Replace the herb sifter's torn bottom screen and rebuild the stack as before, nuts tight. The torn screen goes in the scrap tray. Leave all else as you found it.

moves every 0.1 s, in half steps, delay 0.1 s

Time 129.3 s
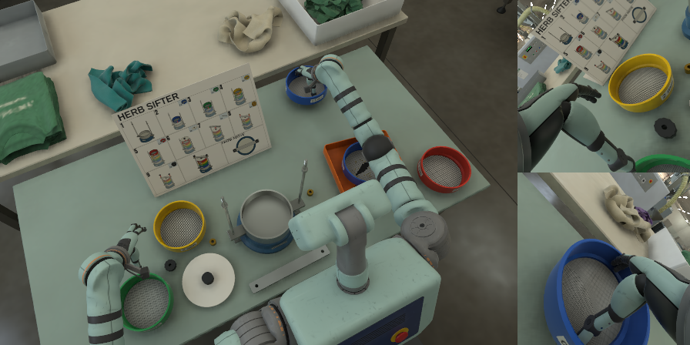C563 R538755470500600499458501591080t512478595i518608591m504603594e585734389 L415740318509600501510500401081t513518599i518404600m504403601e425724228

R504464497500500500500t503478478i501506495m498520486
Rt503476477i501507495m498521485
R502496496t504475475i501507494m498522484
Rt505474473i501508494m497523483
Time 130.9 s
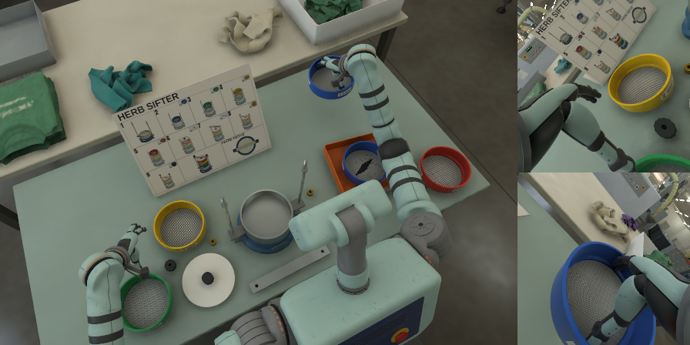C563 R556728451500600501457499590080t500481595i515610590m503609592e599736389 L415740318509600501510500401081t513518599i518404600m504403601e425724228

R478456443t511469466m499525476e491484505
R473488458i507510492e487502500
R482514478t511468466
R493516492t511468466i508510492m499524476
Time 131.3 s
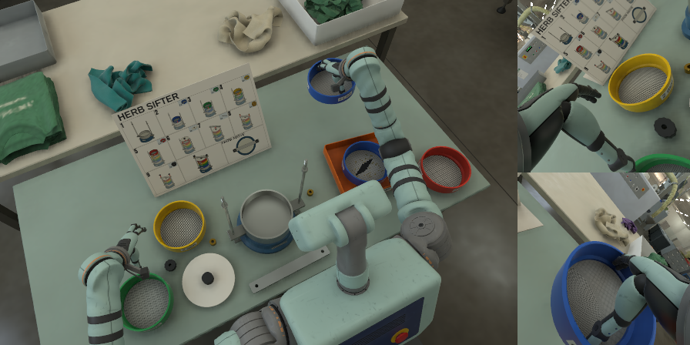C563 R551726443500600500457500590080t500482596i516610590m503610592e598737389 L415740318509600501510500401081t513518599i518404600m504403601e425724228

R502504496
Rt511468465i508509492
Rt511468465
Rt511468465m498523476
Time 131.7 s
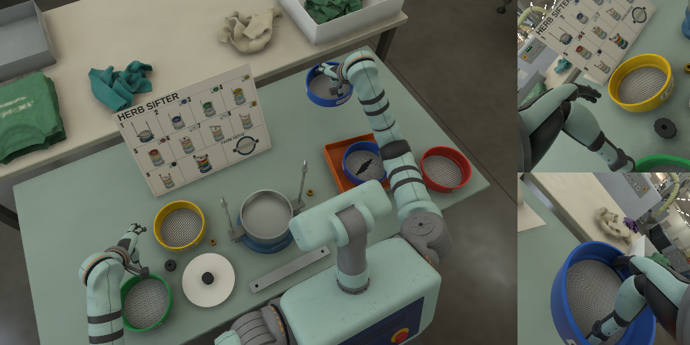C563 R551727443500600500457500590080t500482596i517610590m504610592e598737389 L415740318509600501510500401081t513518599i518404600m504403601e425724228

Rt511468465
Rt511468465i508509491
R502486496t511468466i508509492e507484499 L504488497e500480500
R503470495m497523477e520460496 L504474497e502462496
R505458494502500501500t511468465i508509492e525444490 L504460495502500501500e503446495
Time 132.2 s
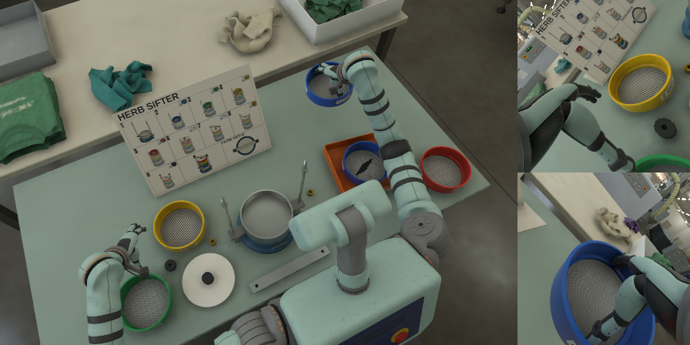C563 R551726443500600499457500590080t500482596i518610589m505610592e599736389 L415740318509600501510500401081t513518599i518404600m504403601e425723227

R505452494t511468465m496523476e521436483 L505452494e503436495
R504444495t511468465e515428483 L503448495e503428495
R504442497t511468465e510428483 L501444498e502424496
R503452499t511468466m495523477e506438483 L501452498e502428496
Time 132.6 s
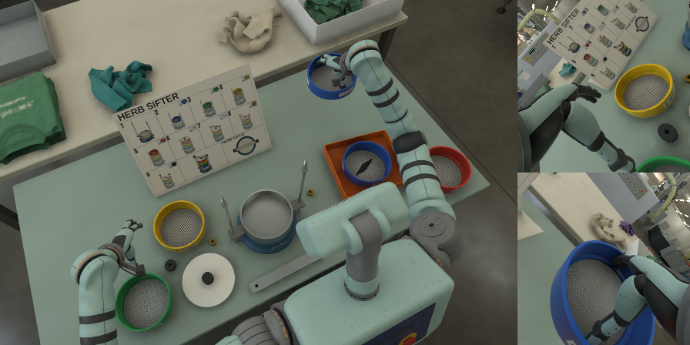C563 R552715442500600500457500590080t500482596i518610589m505610592e604721386 L415730318509600502510501401081t513518599i518404600m504403601e426710225

R503458499502500501500e503446484 L503458499e504434497
R501458498i508509493e501448483 L503458499502500501500e504436497
R502456496t511468466m494523477e499446484 L503454499e504434497
R502458496e497448483 L504458497e503434499
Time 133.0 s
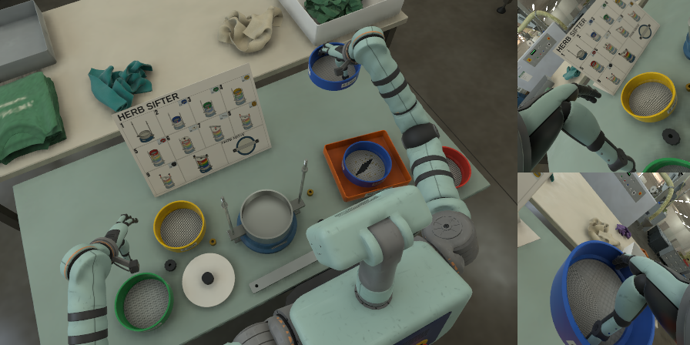C563 R552706442500600501457499590080t500482596i518610589m505610592e606707383 L415720318509600502510501401081t513518599i518404600m504403601e427695224

R501460498t511468465e497448483 L502458496e503432499
R503458499t511468465e496446485 L501458498e504430500
R503460499t511468466e496448485 L503460499e504434502
R503462499m495524476e494450484 L504460497500500500500e504434502
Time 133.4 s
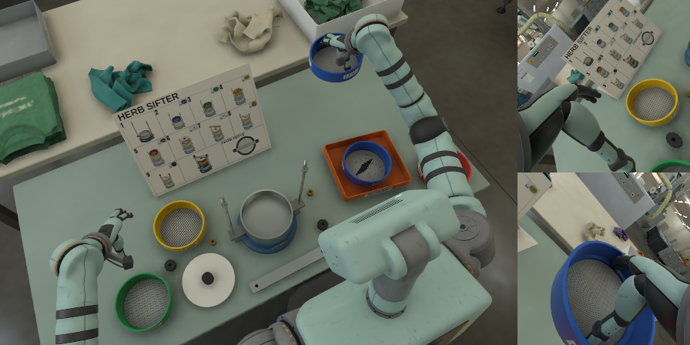C563 R552696442500600501457499590080t500482596i517610590m504610592e606692378 L415710318509600502510501401081t513518599i518404600m504403601e428677223

R503458499t511468465e492446485 L502456496e504430502
R504456497500500500500t511468465i509510491e492444485 L502456496e504436502
R502456496t511468465m494524476e492444485 L502456496e503446504
R501460498t511468465e491444487 L504458497500500500500e500458504
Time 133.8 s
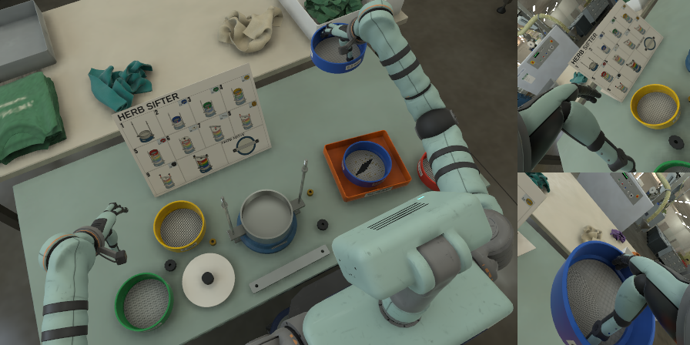C563 R552687442500600500457500590080t500482596i517610590m504610592e605680375 L415701318509600502510501400081t513518599i518404600m504403601e429663223

R502462501500500500500t511468465e491446487 L503460499e497470505
R502466501t511468465e489450486 L501464498e497478507
R501474498500500500500t511468465e491460487 L501474498e497484505
R503484499t511468465e493476492 L503486499500500500500e497492505
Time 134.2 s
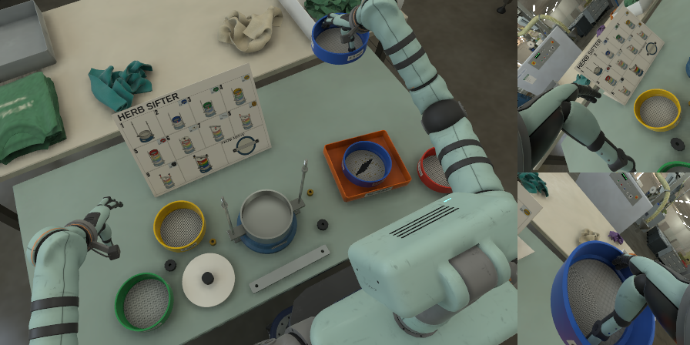C563 R551680442500600500457500590080t500482596i517610590m503610592e603670372 L415693318509600501510501400081t513518599i518404600m504403601e429657223

R503496499t511468465
R503498499500500500500t511468465
Rt511468465
Rt511468465i510510491
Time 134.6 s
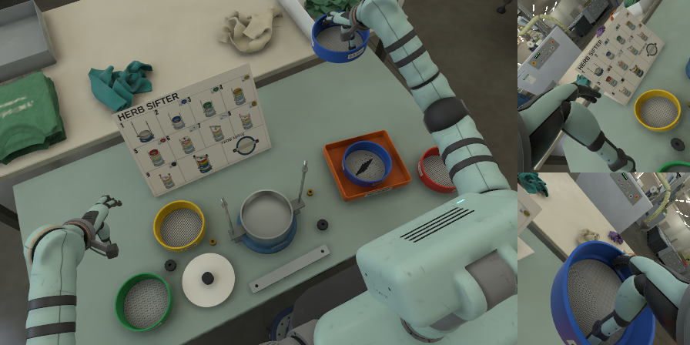C563 R551680443500600500457501590080t500482596i517610590m503610592e603669371 L415693318509600501510500400081t513518599i518404600m504403601e429656224

Rt511468465
Rt511468465
Rt511468465
R501496498t511468465
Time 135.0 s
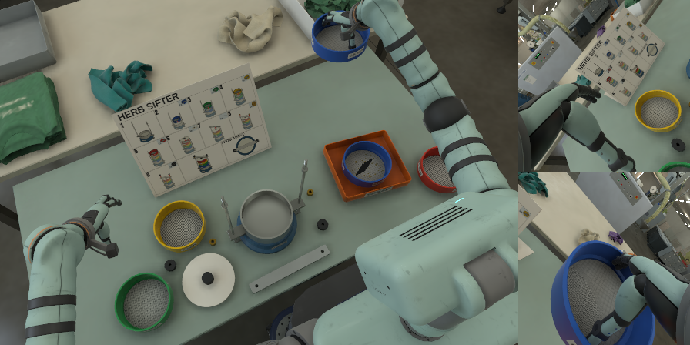C563 R551679443500600500457500590080t500482596i518610590m503610592e603669371 L415693318509600501510501400081t513518599i518404600m504403601e429656223

Rt511468465 B498501500
Rt511468465 B490507500
Rt511468465i510510490 L503496495500500500500 B477515499
Rt511468465 B465523498
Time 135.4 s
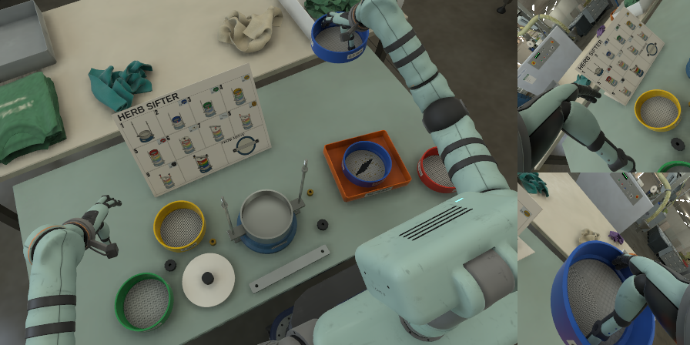C563 R551681442500600499457501590080t500482596i518610590m503610592e603669369 L415693318509600501510500400081t513518599i518404600m504403601e428656221

Rt511468465 B458527498
Rt511468465 B456529499
Rt511468465m495523476 B459527499
Rt511468465i509511491 B467522499
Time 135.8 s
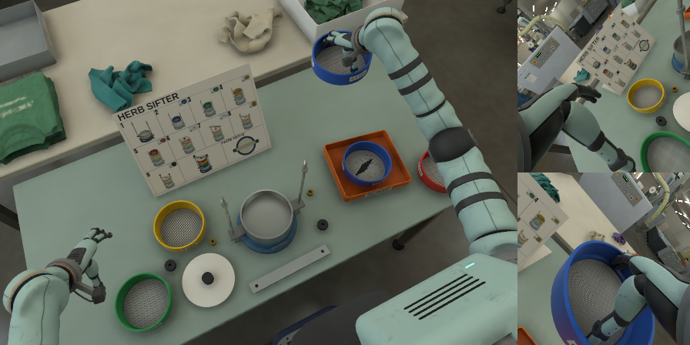C563 R549678416500600500457500590080t500482596i519610589m503610592e600669343 L412692292509600502509501400081t513518599i518404600m504403601e425656196

Rt511468465i508511491 B478514499
Rt511468465
R508502511t511467465
Rt511467465m496523476
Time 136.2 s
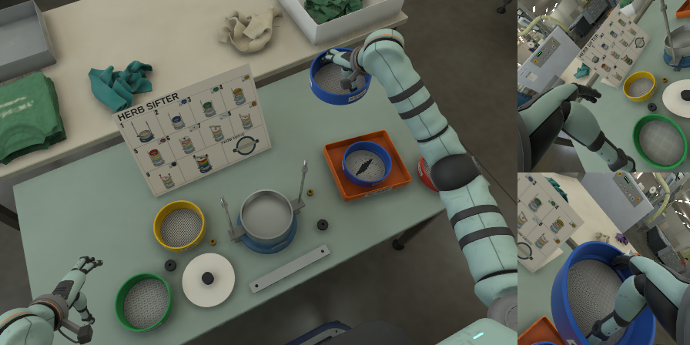C563 R548679407500600500458500591080t500482596i519610590m503610592e599669336 L410693284509600502509501400081t513518599i518404600m504403601e423657191

Rt511467465
Rt511467465i507511489
Rt511467465
Rt511467465
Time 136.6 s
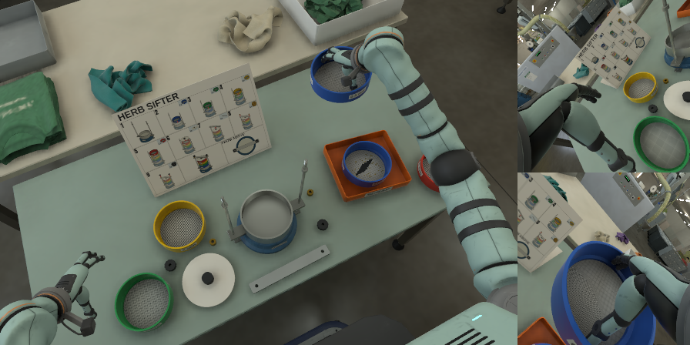C563 R548679409500600500458500591080t500482596i519610590m503610592e599669337 L411693285509600501509500400081t513518599i518404600m504403601e424656190

Rt511467465
Rt511467465i506511490
Rt511467465
R504496497t511467465m497523476
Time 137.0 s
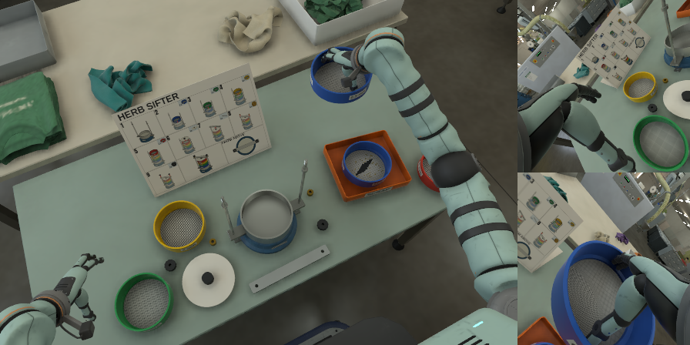C563 R548680409500600500458500591080t500482596i519610589m503610591e599669337 L410693285509600501509500400081t513518599i518404600m504403601e424656190

Rt511467465
Rt511467465i505512490
Rt511467465
Rt511467465
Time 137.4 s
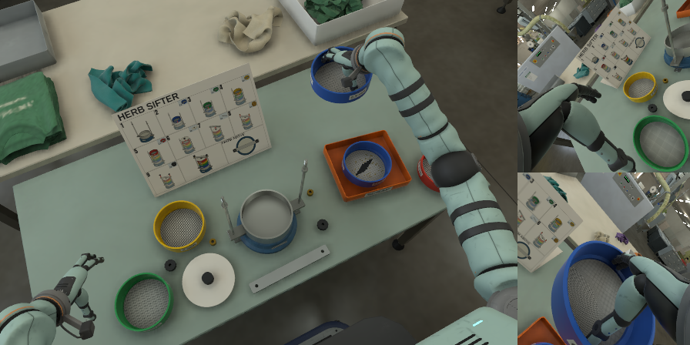C563 R548679408500600500458500591080t500482596i519610589m503610591e599669337 L411693285509600501509500400081t513518599i518404600m504403601e424656190

Rt511467465i505511490m498524477
Rt511467465
hold
R497498492t511467465m499523477 L504502497
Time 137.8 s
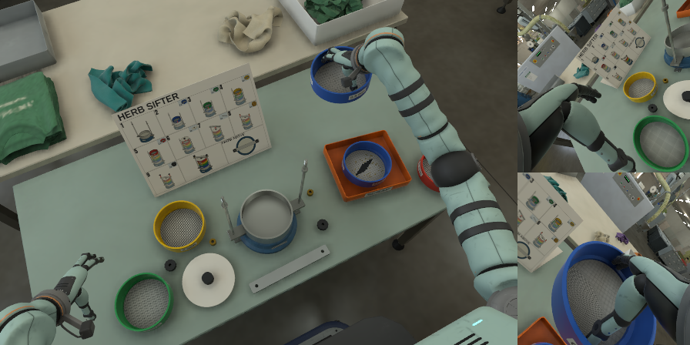C563 R548680409500600500458500591080t500483596i518610590m502611591e599669337 L410693285509600501509500400081t513518599i518404600m504403601e424656190

R482508481 L505522498
R462518467497498501500t511467465 L507546499501500503500
R443528451496498500500m499522477 L509572500500500504500
R430534441496498500500t511467465 L511588501499500506500
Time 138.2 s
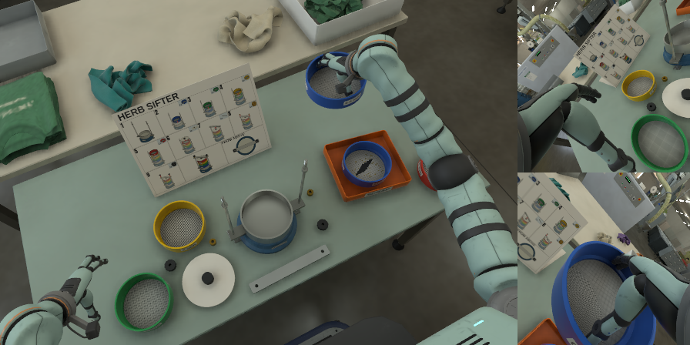C563 R543682405500600499457501590080t500483596i518610590m503611591e598672336 L411699285508600501509500400081t513518599i518404600m504403601e424659190

R428538438m500522478 L509596500
R428536438496496500500t511467465 L510594502500500504500
R428538438 L512594503499500506500
R429538438496498500500t511467465i504511489 L513594501499500506500
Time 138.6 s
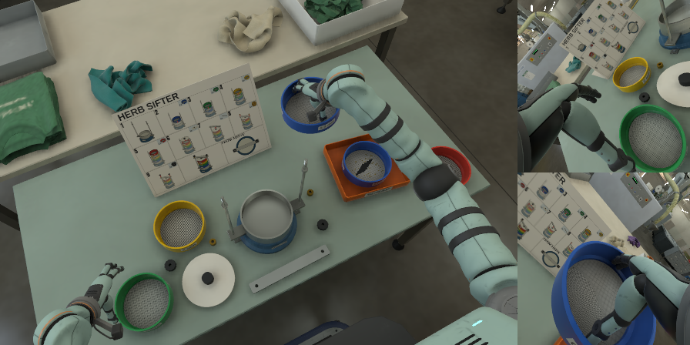C563 R527691392500600496456503590080t500483596i519610590m503611591e592679334 L413720286505600501509500400081t513518599i518404600m504403601e424671191

R432538437496498500500 L511594501499500506500
R434540434496496500500t511467465i503511489m500522478 L511588501499498506500
R439542432495496502500 L511570501
R447546429t511467465m500521478 L506546501501500503500
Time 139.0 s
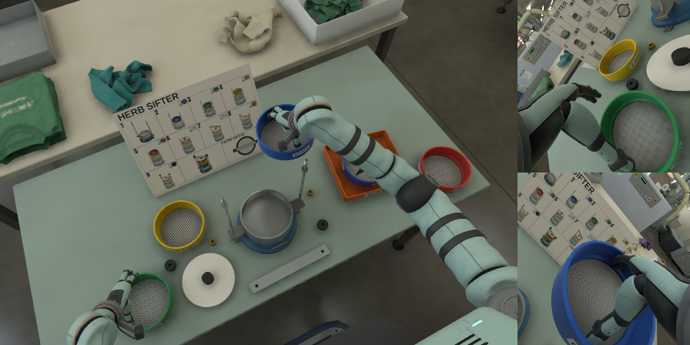C563 R511701378501600493454506589080t500483596i519610589m503611591e583685330 L414742287501600500509500400081t513518599i518404600m504403601e426684192

R456548424497498501500 L504518500
R465552420496496500500t511467465m500521479
R481554418496496500500i502511490
R494558418496498500500t511467465 L501496498
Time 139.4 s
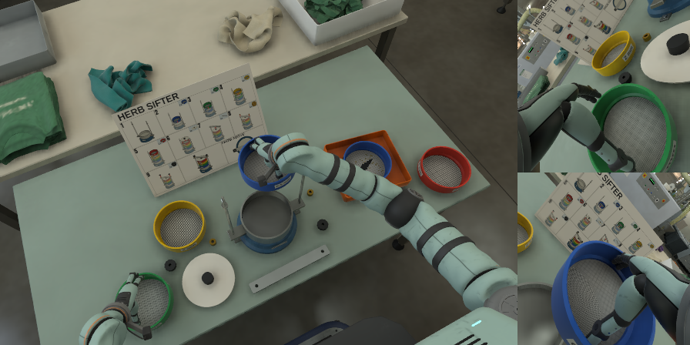C563 R500713361501600491452509587080t500482596i519610589m503610591e578694324 L415748287500600500509500400081t513518599i518404600m504403601e427688193

R502564419496498500500
R506564430496496500500t511467465m501522479 L503496499
R504558453i501511491
R503544475497498501500t511467465
